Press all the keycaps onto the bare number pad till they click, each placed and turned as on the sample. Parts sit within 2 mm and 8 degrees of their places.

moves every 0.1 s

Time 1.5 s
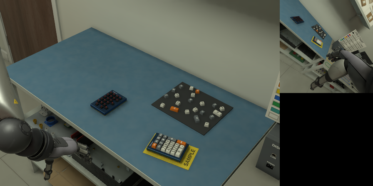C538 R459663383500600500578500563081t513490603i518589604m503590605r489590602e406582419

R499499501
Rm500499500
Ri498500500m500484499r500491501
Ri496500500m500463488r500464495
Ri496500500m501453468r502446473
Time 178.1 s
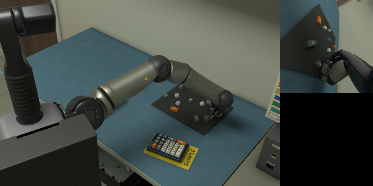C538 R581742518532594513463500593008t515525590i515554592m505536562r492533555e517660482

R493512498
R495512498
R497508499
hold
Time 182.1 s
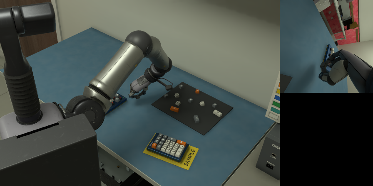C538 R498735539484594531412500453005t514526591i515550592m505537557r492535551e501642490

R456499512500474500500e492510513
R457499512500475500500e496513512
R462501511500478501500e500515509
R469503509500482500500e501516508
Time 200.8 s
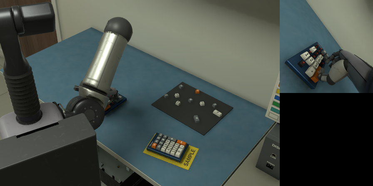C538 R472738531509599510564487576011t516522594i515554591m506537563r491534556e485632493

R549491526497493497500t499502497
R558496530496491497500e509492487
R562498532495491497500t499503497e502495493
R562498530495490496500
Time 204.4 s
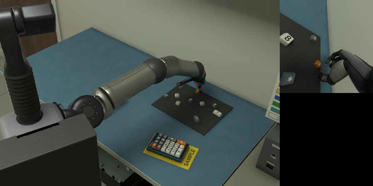C538 R573741560534594498505500600008t514525590i515554591m506537563r491534556e513667488

hold
hold
R496505499500500499500
R493510499
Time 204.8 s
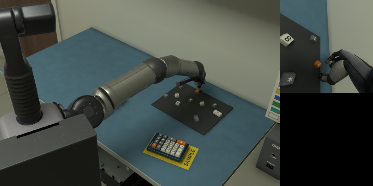C538 R572741560534594498505500600008t514525590i515554591m506537563r491534556e513666488

R492513499
R495511499
R497507499
hold
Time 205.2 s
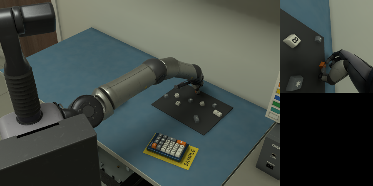C538 R571745560534594498505500600008t514525590i515554591m506537563r491534556e513668488

hold
Rt500503500i500497501
Rt500504500i500496501
Ri500495500
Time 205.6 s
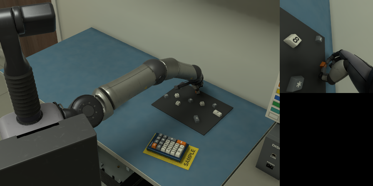C538 R571745560535594498505500600005t514527591i515552592m506537563r491534556e513668489

Rt500501500
Rt500500499i500498498m500500499r500500499
Rm500500497r500500498
Rt501502499i501497499r500500497
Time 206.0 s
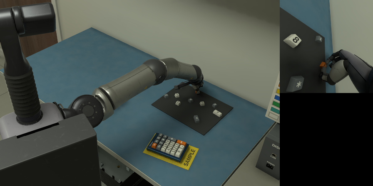C538 R571745560534594498505500600005t514526590i515551591m506537562r491534555e513668489

R499496499m500500497
R498492499m500500497r500500498
R496486499500502500500i500498499r500501498
R492480499500504500500
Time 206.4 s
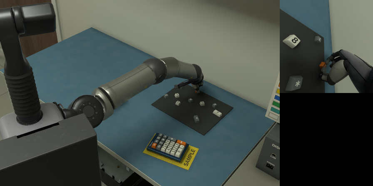C538 R571744560534594498505500600005t515526591i515550592m506537558r491534552e513666489

R485477499500508500500
R478476498500513500500
R470479497500519500500
R465484496500523500500
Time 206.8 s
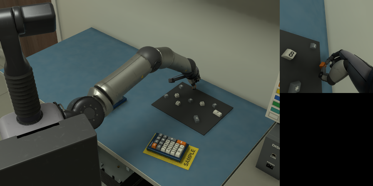C538 R565737560534594494517500599005t515526591i515550592m506537557r491535551e507655492

R461490496500526500500
R459495496500527500500
R458498497500527500500
R457500497500527500500
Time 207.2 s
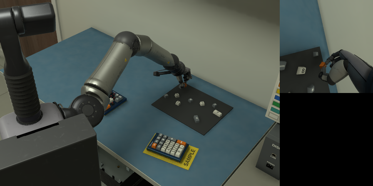C538 R553735559531594486543500590005t515526591i515550592m506537557r491535551e487648502

R458500497500527500500
R458500497500527499500
R458500497500526499500
R457500497500526500500
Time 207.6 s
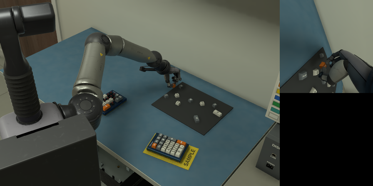C538 R540735557526594477567500574005t515526591i515550592m506537557r491535551e462656510

R457500497500527500500
R458500497500527500500
R459499497500527500500
R459499497500527500500
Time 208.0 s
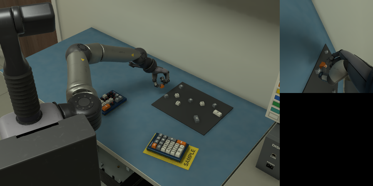C538 R527735556518594471585500552005t515526591i515550592m506537557r491535551e445668511

R459499496500527500500
R459499496500527500500
R459499496500527500500
R459499496500527499500
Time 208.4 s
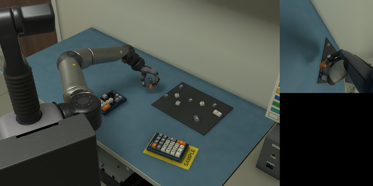C538 R514735555509594468597500526005t515526591i515550592m506537557r491535551e438674509

R459499496500527500500e490514496
R459499496500527500500e493512497
R459499496500527500500e497509499
R459499496499527500500
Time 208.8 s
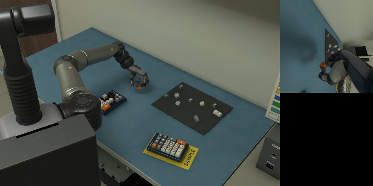C538 R501735554499594467600500497005t515526591i515550592m506537557r491535551e435678508

R459499495499526500500
R460499495500526500500
R460499495500527500500t499503498
R459498495500527500500
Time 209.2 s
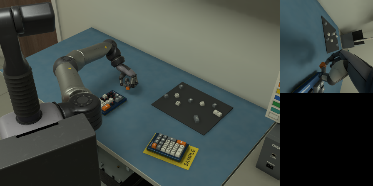C538 R488735553490594468595499469005t515526590i515550592m506537557r491535551e435678507

R459498495500527501500
R460499495500526501500
R465501495500523501500
R471503496500519500500
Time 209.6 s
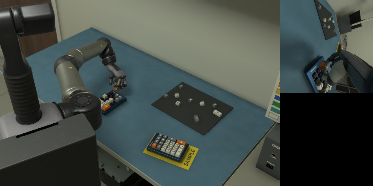C538 R476735552481594472583500444005t514527590i515551592m506537557r491535551e435678508

R479504497500513500500
R487504498500509500500
R493503498
R497502499t501502499i500497499
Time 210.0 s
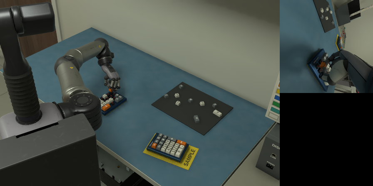C538 R470737551478594474575500434005t514527590i515551592m506537557r491535551e436678508

hold
R499500499
hold
hold
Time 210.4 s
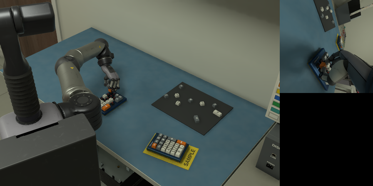C538 R470737551478594475575500434005t515526590i515550592m506537557r491535551e436678508

hold
hold
R501499498
hold
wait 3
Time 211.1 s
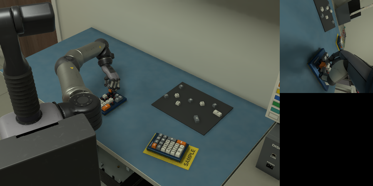C538 R470737551478594475575500434005t515526590i515550592m506537557r491535551e436678508

R500500500500499500500t500502500
R500502500500497500500i500498499
R500505500m500500501
R499507499r500500501
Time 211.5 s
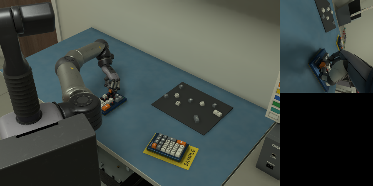C538 R470739551478594474576500435005t514526591i515550592m506537558r491535551e436679508

R499507499
R500506499t500501500i500499500
R500504499
Rt500499500i500501500r500500499
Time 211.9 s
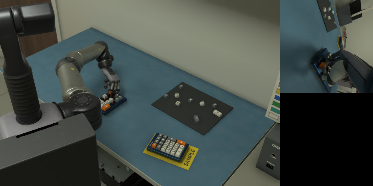C538 R470741551478594474577500436005t514526591i515550592m506537558r491535552e437680508

Rt500498500i500502500
Rt500497500i500503500
hold
Rt500499500
R499496497i499502500
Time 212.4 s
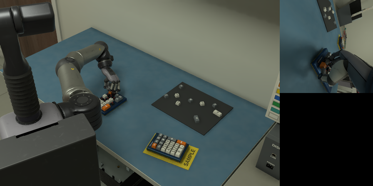C538 R470741551478594474577500436009t514523591i515552592m506537558r491535551e437680508

R498493496t500501500
R498492496
R498494497i499503501r500500501
Ri500501500m500500502r500499502
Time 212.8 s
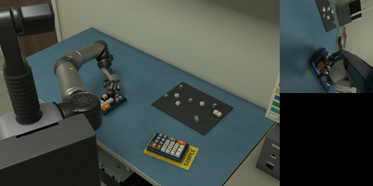C538 R470739550478594474577500436009t514524591i515554592m506537558r491535551e435679508

Rm500500503r500499503
Rr500499503
Rm500500502
R500499499501500499500
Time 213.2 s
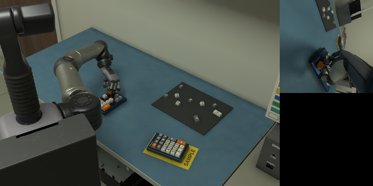C538 R470739550478594474577500436009t514524591i515555592m506537561r491534555e435679507

R501499498503499494500r500500501e489504495
R503498496506499488500
R504498495509499483500
R505497495511499481500
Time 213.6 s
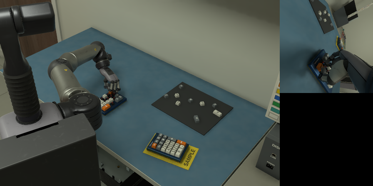C538 R471739550490597480577495436009t514524591i515555592m506537562r491534555e430680505

R505498495511498480500
R505499495510498480500
R503502496507499485500
R501506497
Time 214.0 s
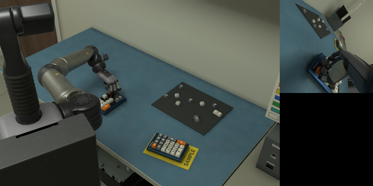C538 R473739549509599490576487436009t514524591i515555592m506537562r491534555e422682500

R500510499502500496500
R500514500
R500514499
hold
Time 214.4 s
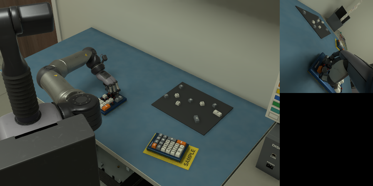C538 R473741550511599492576487436007t514527587i515555592m506537562r491534555e421683500

hold
Rt501497504
Rt501496505
hold
R502508498t501495506
R502499498e500504500
R504490498498499500500t501494507
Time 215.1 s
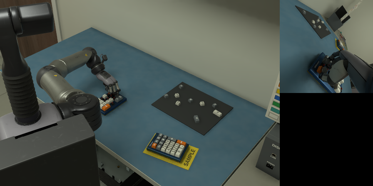C538 R473740549511599492576487436008t514526589i515555592m506537562r491534555e421683500

R513486497499496500500
R524484496500492501500t502495505
R541487493500487501500t501499501
R554491490501483502500t500503498
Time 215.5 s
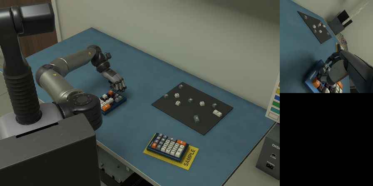C538 R481736549510599493581487443013t515521594i515555592m506537562r491534555e420682499

R565496488501479502500t499504496
R569498487501478502500e511497507
R571499487501477501500
R571499487501477501500
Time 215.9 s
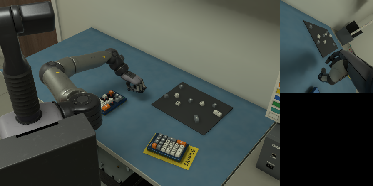C538 R502736546509600496593490464009t514524590i515555592m506537562r491534555e423680501

R572499487501477501500
R571498487501477502500
R571499487501477502500
R571499487501477502500e553469518
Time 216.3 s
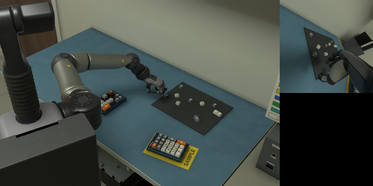C538 R524736543507600498599493488009t514524590i515555592m506537562r491534555e433675507

R572499487501477502500e564463515
R572499487501477502500e577459510
R572498488501477502500
R571499488500477502500
